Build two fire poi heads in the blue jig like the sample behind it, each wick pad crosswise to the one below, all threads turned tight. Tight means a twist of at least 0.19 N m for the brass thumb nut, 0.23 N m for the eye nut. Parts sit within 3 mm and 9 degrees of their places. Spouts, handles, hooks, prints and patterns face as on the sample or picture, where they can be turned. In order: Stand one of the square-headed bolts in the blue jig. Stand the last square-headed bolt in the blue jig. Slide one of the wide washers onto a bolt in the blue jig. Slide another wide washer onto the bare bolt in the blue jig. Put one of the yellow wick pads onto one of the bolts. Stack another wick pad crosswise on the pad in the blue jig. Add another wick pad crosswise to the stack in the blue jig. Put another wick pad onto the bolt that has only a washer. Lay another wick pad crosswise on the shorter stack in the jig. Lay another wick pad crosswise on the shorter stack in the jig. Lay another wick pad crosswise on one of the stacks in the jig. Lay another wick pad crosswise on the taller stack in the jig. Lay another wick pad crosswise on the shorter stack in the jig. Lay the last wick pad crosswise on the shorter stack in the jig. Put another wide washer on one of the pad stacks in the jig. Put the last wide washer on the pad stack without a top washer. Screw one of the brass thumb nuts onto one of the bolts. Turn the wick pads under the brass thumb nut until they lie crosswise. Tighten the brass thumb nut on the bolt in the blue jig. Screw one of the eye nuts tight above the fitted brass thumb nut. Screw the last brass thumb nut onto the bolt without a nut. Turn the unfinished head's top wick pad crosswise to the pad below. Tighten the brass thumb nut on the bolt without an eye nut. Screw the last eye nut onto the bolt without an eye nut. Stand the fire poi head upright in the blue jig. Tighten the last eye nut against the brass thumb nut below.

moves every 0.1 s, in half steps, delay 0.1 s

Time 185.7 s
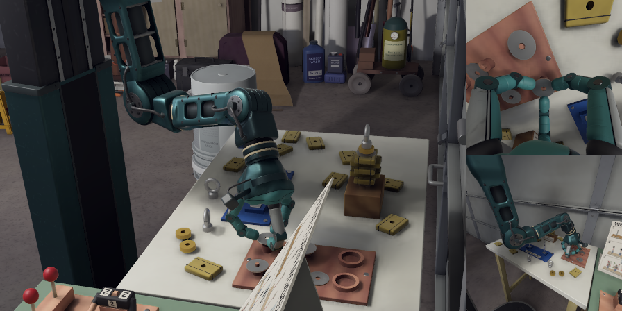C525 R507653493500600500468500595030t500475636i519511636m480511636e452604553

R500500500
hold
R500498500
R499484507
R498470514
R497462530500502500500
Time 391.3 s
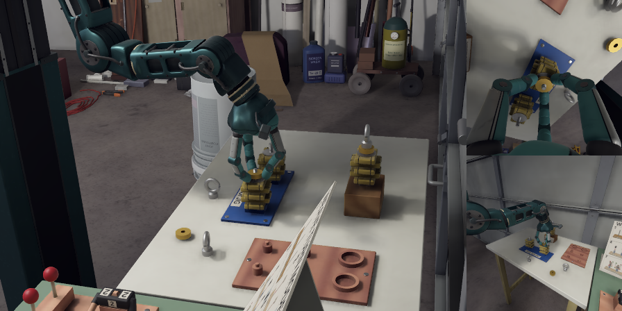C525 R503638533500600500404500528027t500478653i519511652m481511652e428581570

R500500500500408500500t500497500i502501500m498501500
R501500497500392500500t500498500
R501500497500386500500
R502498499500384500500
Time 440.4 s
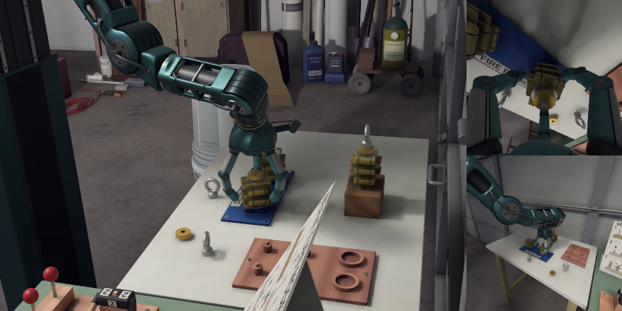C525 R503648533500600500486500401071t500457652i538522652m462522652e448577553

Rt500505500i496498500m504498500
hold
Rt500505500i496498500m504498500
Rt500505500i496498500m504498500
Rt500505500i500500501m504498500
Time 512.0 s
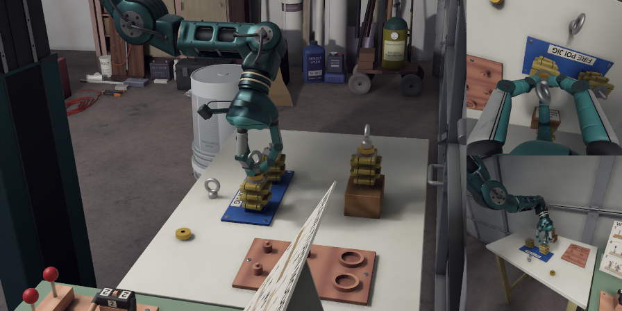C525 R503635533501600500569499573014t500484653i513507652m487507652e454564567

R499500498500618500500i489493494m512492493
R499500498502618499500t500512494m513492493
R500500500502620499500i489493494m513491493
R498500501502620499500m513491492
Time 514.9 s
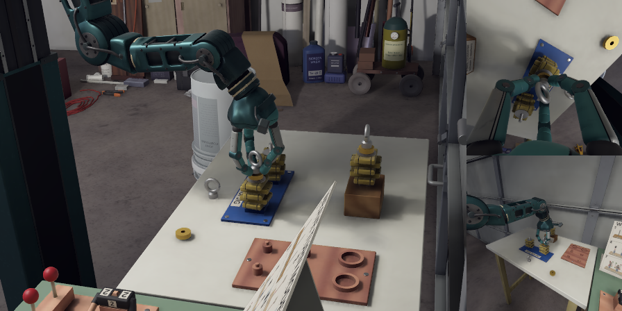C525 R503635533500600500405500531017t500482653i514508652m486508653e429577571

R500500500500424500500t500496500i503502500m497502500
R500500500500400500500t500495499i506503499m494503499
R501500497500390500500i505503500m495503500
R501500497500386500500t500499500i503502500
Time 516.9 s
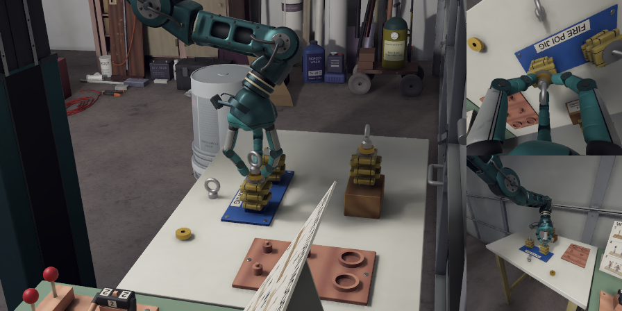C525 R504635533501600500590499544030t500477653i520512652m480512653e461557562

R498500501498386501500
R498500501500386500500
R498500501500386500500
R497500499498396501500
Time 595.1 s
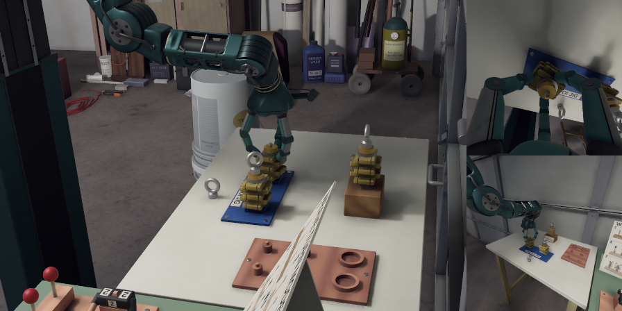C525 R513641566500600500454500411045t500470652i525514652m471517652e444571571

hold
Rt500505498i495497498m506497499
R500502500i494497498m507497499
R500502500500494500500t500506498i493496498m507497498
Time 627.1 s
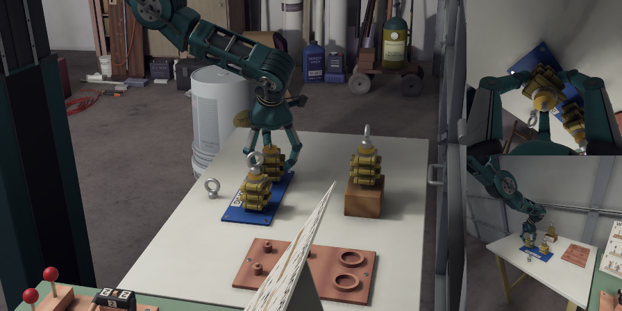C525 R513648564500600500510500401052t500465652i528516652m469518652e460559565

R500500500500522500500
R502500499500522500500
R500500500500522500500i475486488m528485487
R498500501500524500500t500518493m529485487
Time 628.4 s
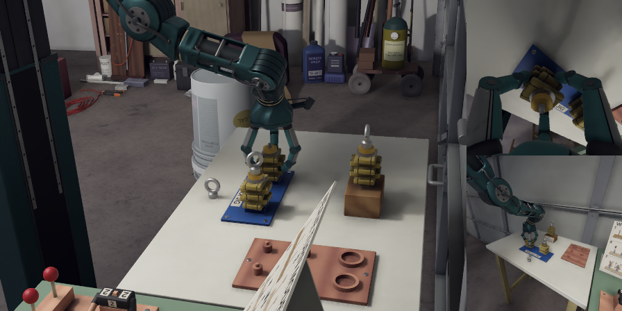C525 R514648564501600499488499401052t500465652i525514652m466520653e453565567

R493500504503524501500t500522492i479491489m531483486
Ri479491489m531483486
Ri479491489m531483486
Ri479492490
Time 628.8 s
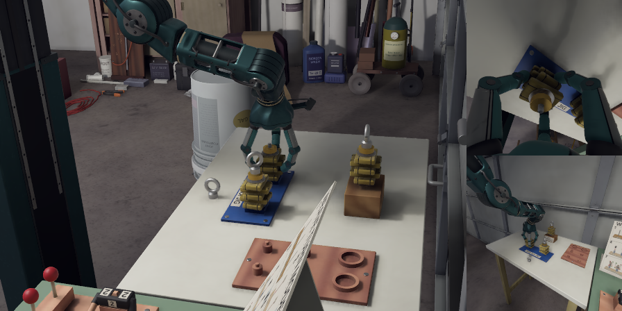C525 R514648563501600499482499402053t500464652i525514652m466520653e452566567

Rt500526490i474489487m535480483
R494500505503520501500t500530488i470487483m539478479
R494500505503524501500t500530487i469486482m539477478
R492500506503526501500i469482479
R492500506503528501500
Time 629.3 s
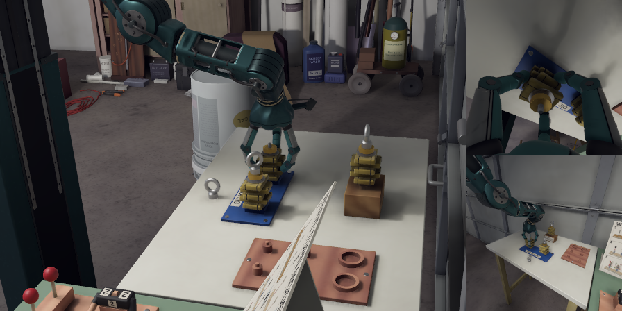C525 R514648563501600499479499402053t500464652i524514652m466520653e451566567

hold
hold
R492500506503514501500i470483480m539477479
R492500506503510501500t500522492i479488487m531482486
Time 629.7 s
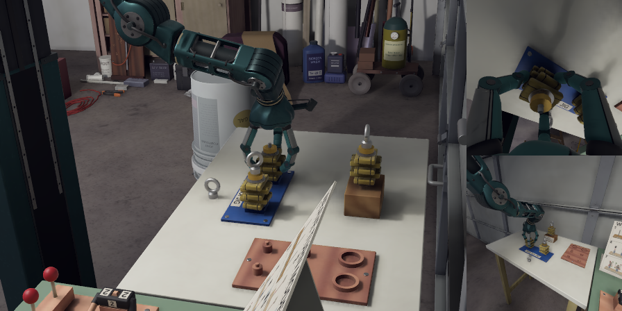C525 R514648563501600498476498403053t500464652i524514652m465520653e450567568

R492500506503508501500t500505498i498499497m512493496
R494500505504506500500t500492501i513507501m497502500
Rt500491501i515509501m495503500
R496500504503508501500t500491501i516509501m494504500
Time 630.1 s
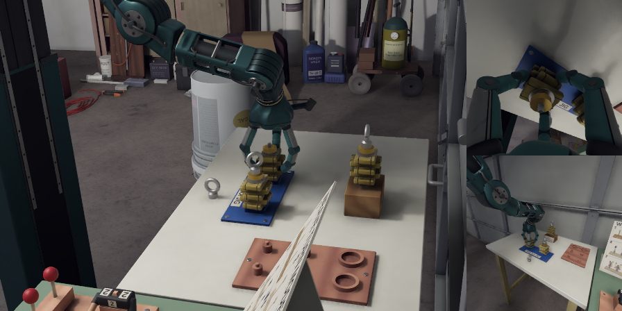C525 R513648563501600499478500403064t500458653i533519652m465520652e451567567

Rt500496500i507504500m494504500
Rt500499500i501501500m497502500
R500502500t500501500m500500501
Rm501499500
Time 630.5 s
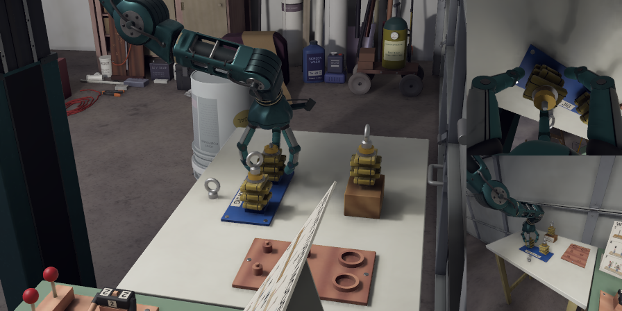C525 R513648564500600500475500403076t500454653i540523652m460523653e450567567

hold
hold
hold
R500488500
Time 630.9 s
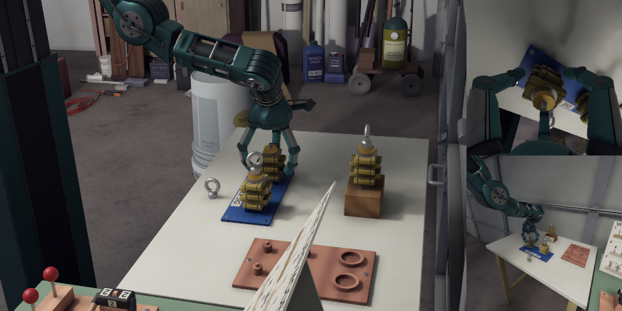C525 R513648564500600500475500403074t500455653i539523652m461523652e450567567

R500474500
R497462499
R497458499
R497462499
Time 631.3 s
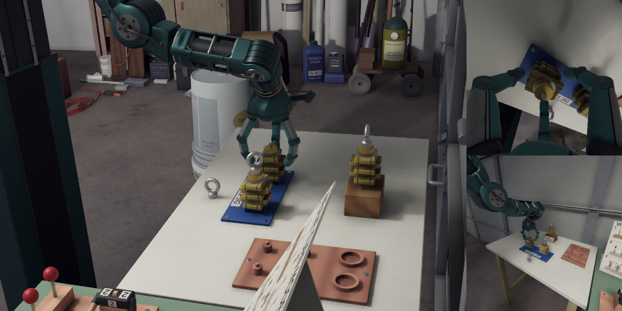C525 R513641564500600500475500403074t500455653i539523652m461523652e447569568

R498470501
R498482501
R500494500
hold
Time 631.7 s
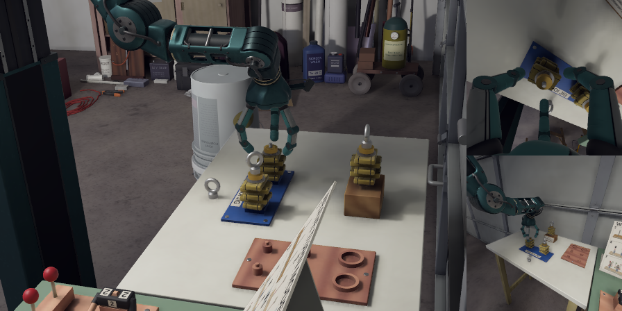C525 R512637564500600500475500403074t500455653i539523652m461523652e446570569

hold
R500500500500496500500t500503500i498499500m502499500
R500500500500494500500t500509500i493496500m507496500
R500500500500488500500t500512500i490494500m510494500
R503500501500482500500t500513500i489494500m510494500
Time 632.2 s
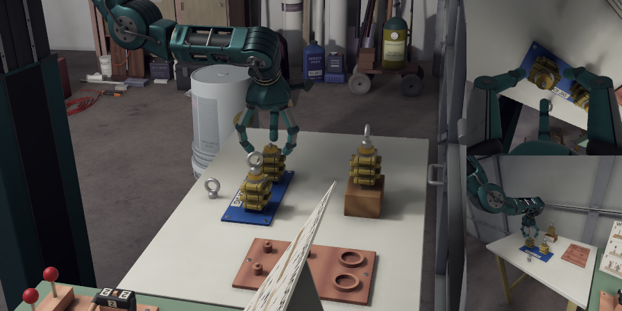C525 R512637564500600500477500403068t500458653i537521653m463521653e447569569

R503500501500478500500t500508500i489494500m511494500
R500500500500474500500t500506500i495497500m504497500
R500500500500472500500t500504500i495497500m505497500
R500500500500470500500t500505498i495497498m505497498
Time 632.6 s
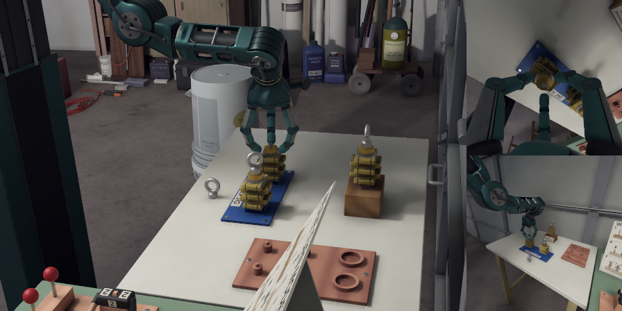C525 R512637564500600500493500400042t500471653i525515653m475515653e450567568

R500500500500468500500t500512496i486492494m514492494
R500500500500470500500t500499500i499500500m501500500
R500502500500472500500t500496502
R500502500500472500500i507504503m493504503
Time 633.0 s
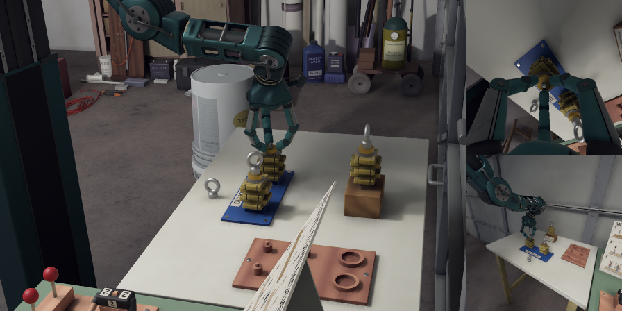C525 R513637564500600500515500401023t500480650i516509649m483510649e454564567

R500502500500476500500m497502502
R500502500500480500500m499501501
R500504500498486501500
R500504500500490500500
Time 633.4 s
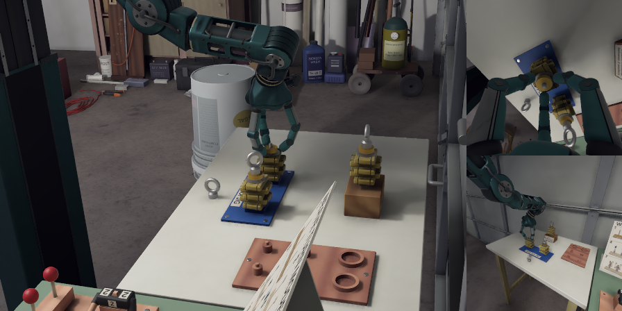C525 R513637564501600500533500405037t500474653i523513652m477513653e457562567

R500502500
hold
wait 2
Rt500504499i498499500m503498499
Rt500506499i496498500m505497499
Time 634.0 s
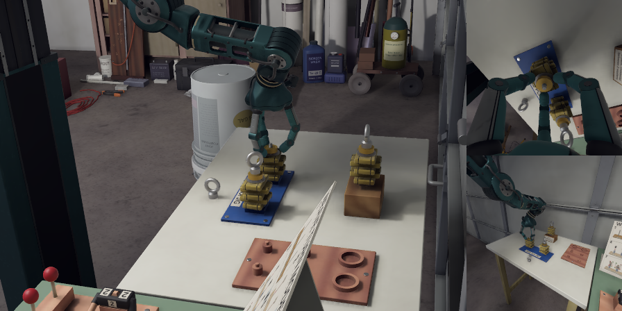C525 R512638564501600500537500407037t500474653i523513652m477513653e459561567

Rt500506500m505497500
Rt500504500i496498500m504498500
Ri496498500m504498500
Ri499499500m501499500
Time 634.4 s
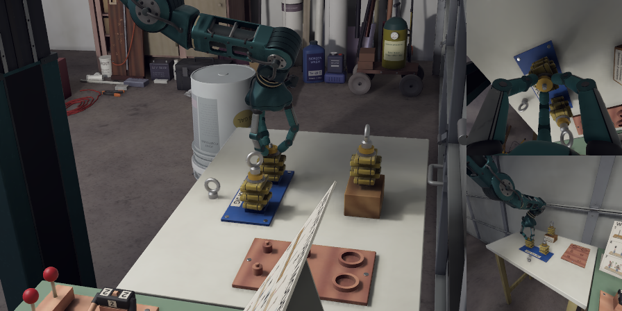C525 R512638564501600500537500407027t500479653i520511653m481511653e459561567

Rt500505498i494497497m506496497
Rt500509496i489494494m511494494
Rt500512495i486492493m514492493
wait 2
Rt500518491i478487487m523487486
R500500500500502500500t500528483i467481475m534480474
R500500500500514500500t500530481i464479471m536479470
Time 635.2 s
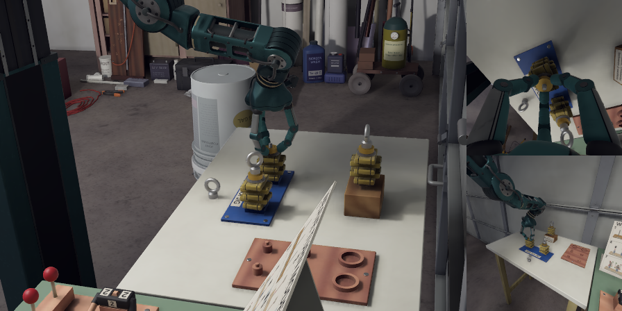C525 R512638564501600500536500407022t500481652i517510652m483510652e458561567

R500498500500528500500t500530481m536479470
R502498499500542500500i465480472
R499498498500550500500
R500498500500548500500i466480473m534480472
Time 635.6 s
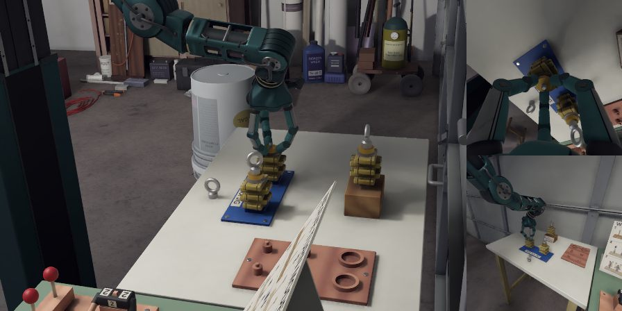C525 R512638564500600500510500401021t500479652i516509651m485508651e453565567

R501498502500538500500
R503498501499522498500i466480473m532481473
R503500501499510498500i464479471m532481474
R502500499
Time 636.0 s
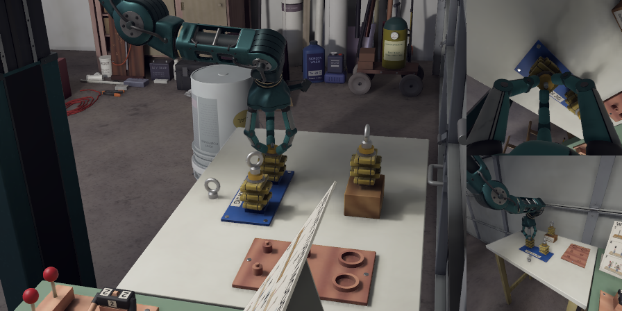C525 R512638564500600500493500400020t500483651i520511652m487508650e450567568

hold
R502500499500502500500i462477469m530482475
R500500500500512500500
R500500500500520500500
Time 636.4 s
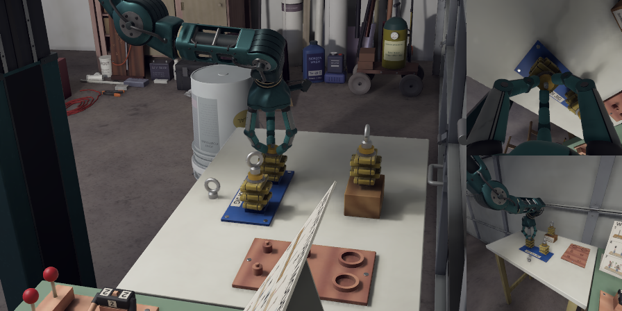C525 R513638564500600500492500400020t500483651i520511652m487508650e450567568

R502500499500524500500i462477469m530482476
R501500497500524500500t500527483i462476469
R501500497500518500500i462476468
Ri461476468m531483476
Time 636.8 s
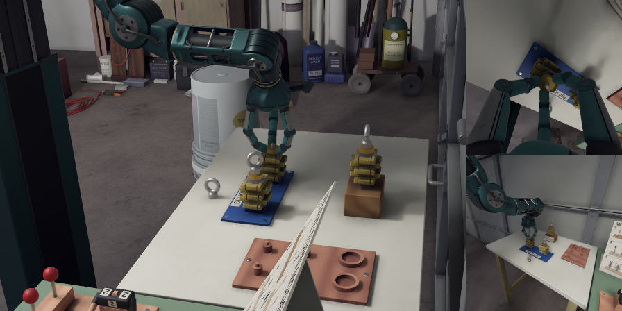C525 R512638564500600500478500403020t500484650i521512653m487508650e447569569

Rt501526484i461476468m531483476
Rt501526484i461476468m531484476
Rt501520489i468480479m525487484
Rt500507497i488492495m509495496
R501500497t500499500i500500501m500500501
R501500497t500499500i501500500m499500500
Rt500499499i501500499m499501499
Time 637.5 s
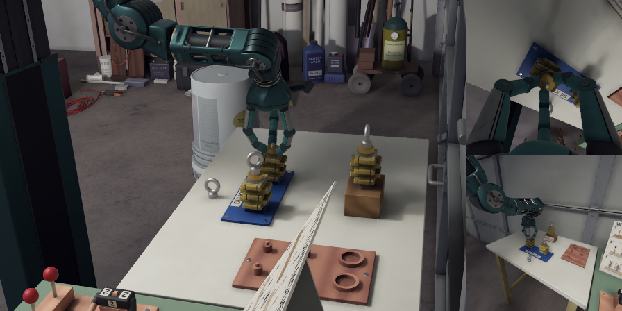C525 R513638564500600500476500403023t500483651i522513654m486508651e447569569

Rt500499499i501500499m498501499
Rt500494500i503502499m495503500
Rt500492501m493504501
Rt500492502i501501500m494504502
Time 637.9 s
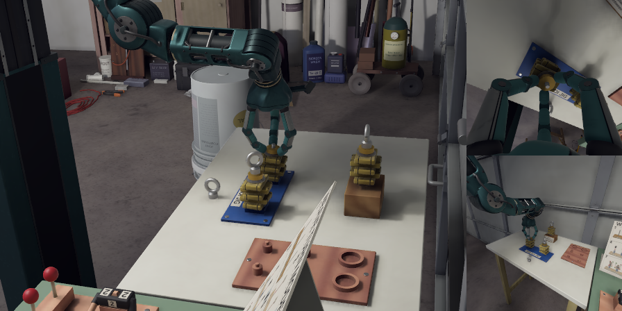C525 R513638564500600500475500403029t500480651i524514653m483510650e447569569

Rt500496501i499499499
Ri498499500m498501501
hold
Rm499501500
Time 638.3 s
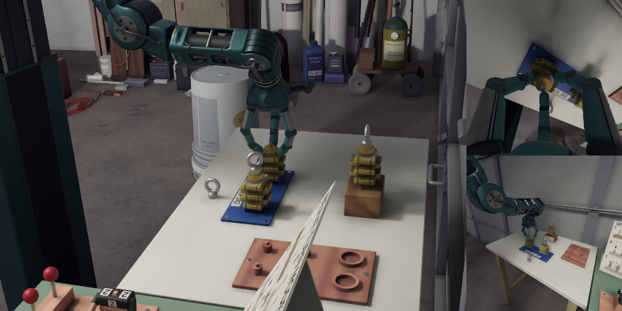C525 R513638564500600500475500403038t500473652i525514652m477513652e447569569

hold
hold
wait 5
R494482496
R485464492
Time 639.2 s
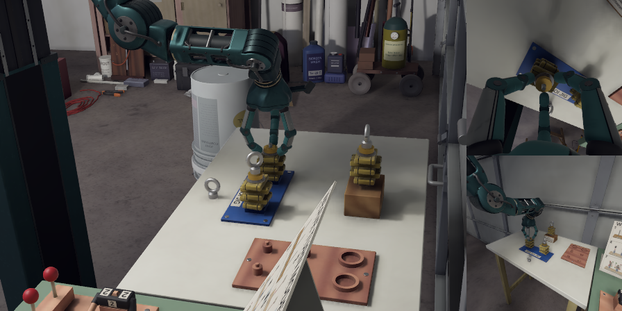C525 R512637564500600500475500403039t500473652i524514653m476514652e446570569

R460468482
R433484473
R410506462501502502500
R403524457501504502500
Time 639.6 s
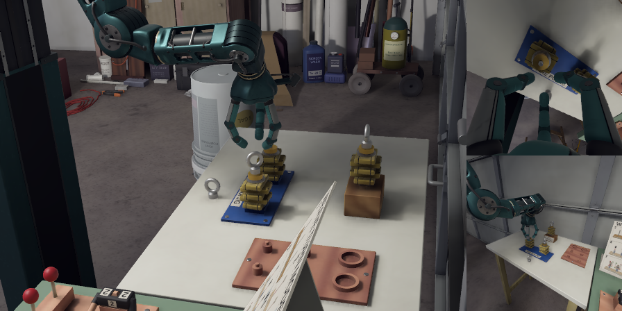C525 R502632560501600500475500403039t500473652i524514653m476514652e439573569

R405536458501504502500
R418542465500506500500
R443540475
R465534484
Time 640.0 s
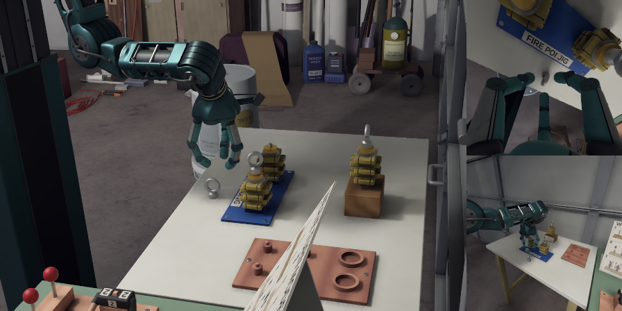C525 R484640551501600501471501404039t500473652i524514653m476514652e425579571

R485520492499502503500
R495508498
hold
hold
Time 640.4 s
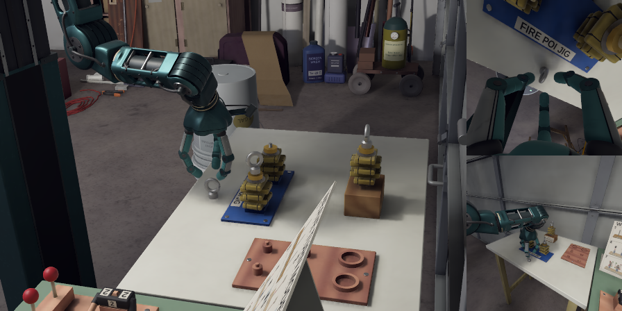C525 R481644550500600500470500405039t500473652i524514653m476514652e422579571

R498502501t500502500i496498499m503498499
R499508503t500511496i485491493m514492494
R499520503t500502499i496497498m504498499
R500530500t500511496i486492494m514492494
R500536500t500495503i507504504m494504504
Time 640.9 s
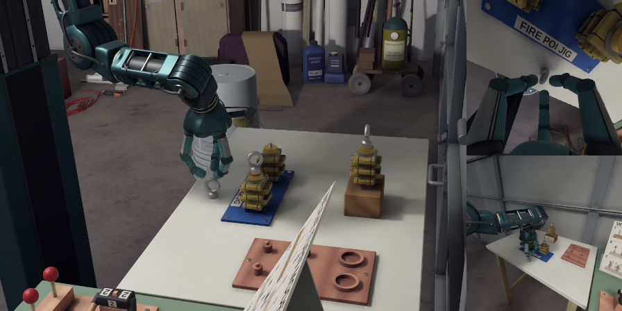C525 R480646550500600500470500405021t500479650i515509649m484509649e422579571

R500536500499500498500
R500536500t500493503
R500534500
R500524500m498501500
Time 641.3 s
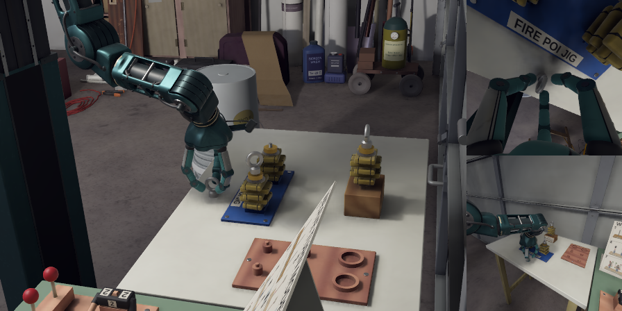C525 R480654550500600500470500404032t500475653i521512653m479512653e423579570

R502514499
R502506499
R500502500
hold
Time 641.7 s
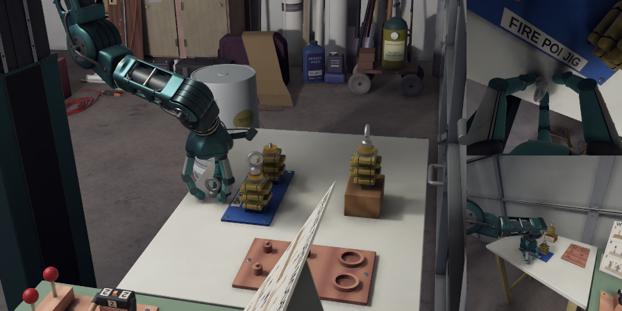C525 R480657550500600500470500404034t500475653i521512653m478513652e424579570

hold
R500486500
R500470500
R500454500
R498448501
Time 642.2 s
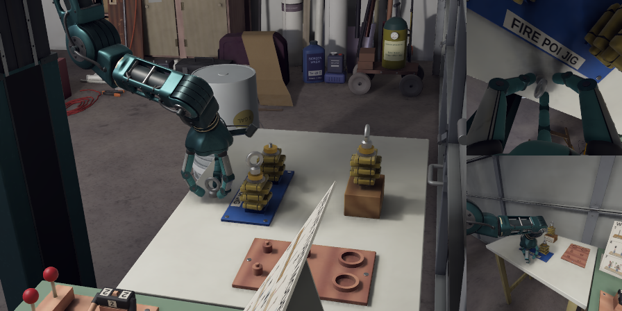C525 R481654550500600500470500404034t500475653i522513653m478513652e423579570

R498452501
R500464500
R502480499
hold
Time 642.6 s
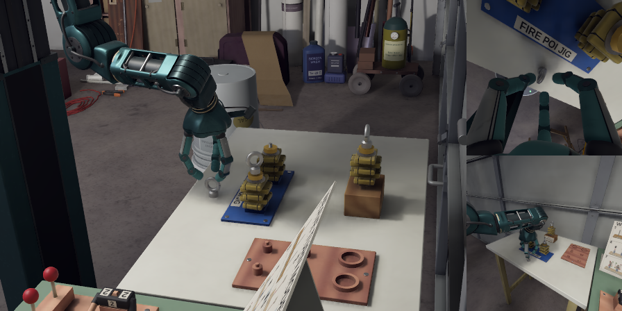C525 R480644550501600500470500404034t500475653i522513653m478513652e421579571

hold
R500500500
hold
R498502505500502500500
R500504509501504502500
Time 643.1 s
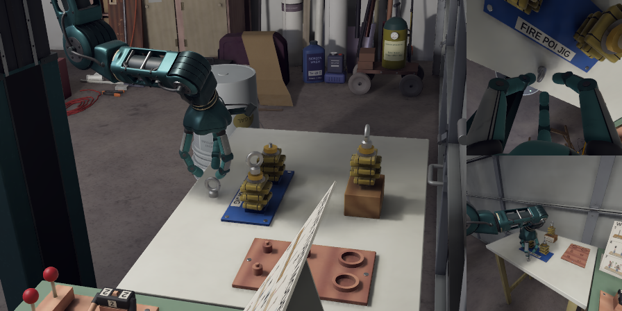C525 R480643550500600500470500404034t500475653i522513653m478513652e421579571

R500502509
hold
hold
hold
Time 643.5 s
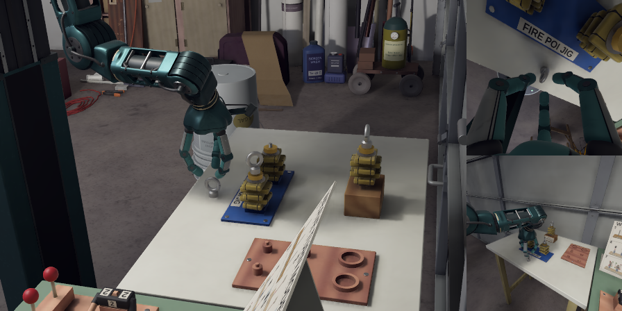C525 R480644551500600500469500405034t500475653i522513653m478513652e421580572

R500504500
R502508499499500498500
R502518499
R500530500
R500536500
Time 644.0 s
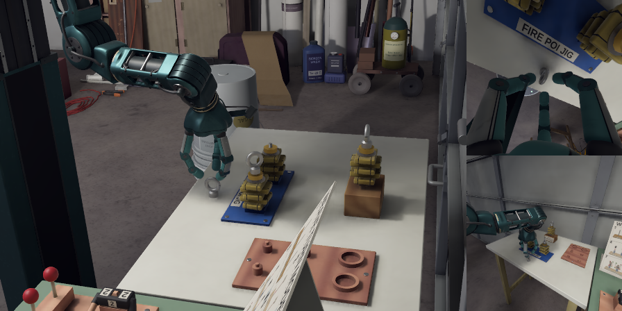C525 R480646551500600500469500405034t500475653i522513653m478513652e421580572

R500536500
R500536500
R500534500
R500526500
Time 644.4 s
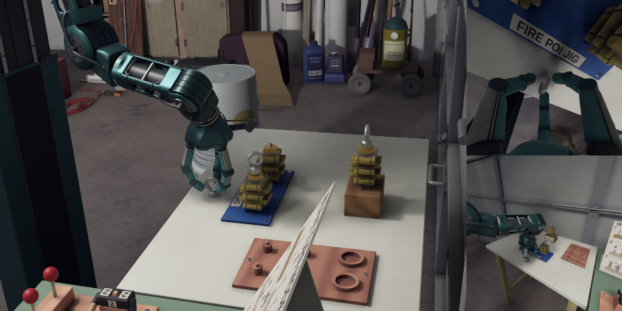C525 R481653551500600500469500405034t500475653i522513653m478513652e422579571

R500516500
hold
hold
Rt500503500i498499500m502499500
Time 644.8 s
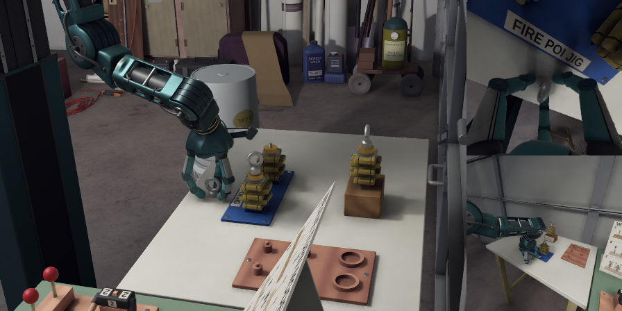C525 R481657551500600500469500405034t500475653i522512653m478513652e423579570

Rt500505500i496497500m504498500
Rt500505500
Rt500505500i495497500m504498500
Rt500505500i495497500m504498500
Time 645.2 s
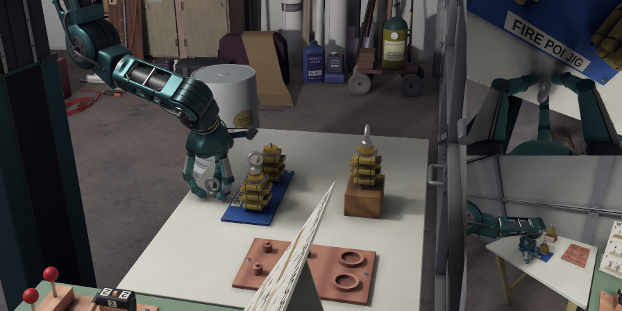C525 R481657551501600500469500405027t500479653i519511653m481511652e423579570

Rt500505500m504498500
Rt500505500i495497500m504498500
Rt500505500i495497500m504498500
Rt500502499i498499499m502499499
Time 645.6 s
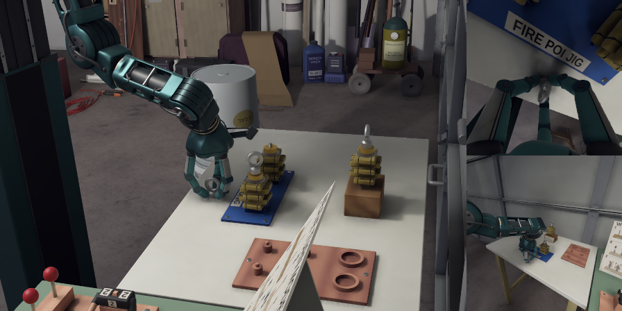C525 R481657551501600500469500405018t500483653i515508653m484509653e423579570

Rt500504497i494497496m506496496
Rt500508496i490494494m510494494
Rt500509496i489494494m511494494
hold
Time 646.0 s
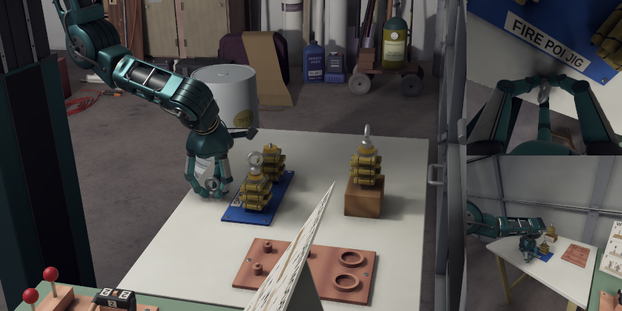C525 R481657551501600500469500405015t500485652i513508652m485509652e423579570

hold
R500490500496488493500
R504478503492472484500
R510470506486448480500
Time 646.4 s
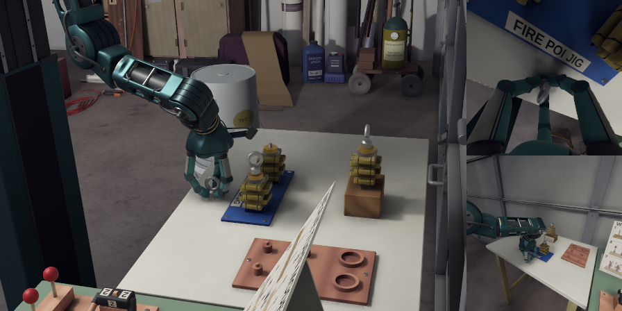C525 R481656551503600499472500404015t500485652i513507652m485508652e423579571

R513468509480428478500
R516470510478416482500
R518474509475412486500
R523474506472410489500
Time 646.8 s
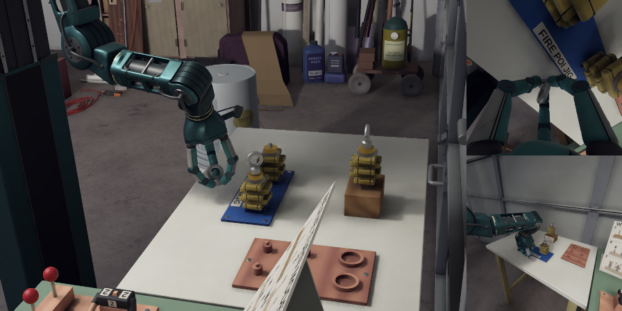C525 R484649553522597491526486405015t500485652i513507652m485508652e420580574

R521476507471410495500
R522476509470410497500
R521478510468410498500
R521478510467410501500
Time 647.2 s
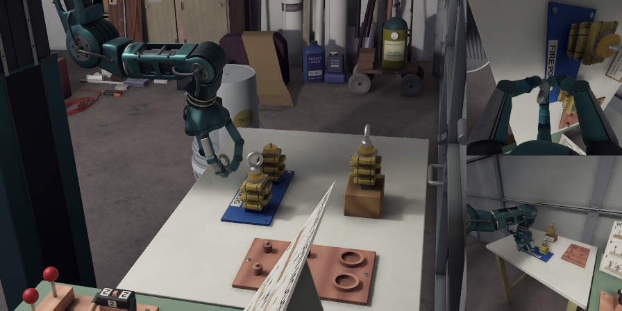C525 R489644554533594489577466446015t500485652i513507652m485508652e423580577

R521480510466412503500
R522480509464412504500
R524480508462410505500
R522480509462410510500
